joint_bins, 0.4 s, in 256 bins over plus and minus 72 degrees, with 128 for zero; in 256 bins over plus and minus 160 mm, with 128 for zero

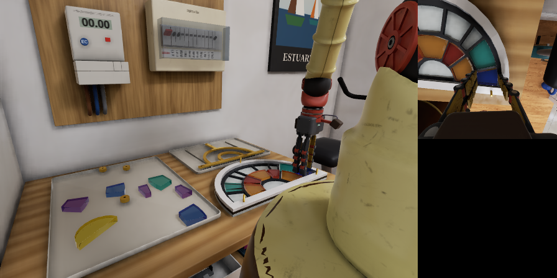R joints 67 23 38 87 0 31 -54, 247 -514 46, 0 0 -100, -23 -97 0, 52. Torso joints 292. Base. Camera 92 251 361, 57 -76 -30, -80 -60 0

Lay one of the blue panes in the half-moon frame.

128 128 128 128 128 128 128 93 128 128 128 128
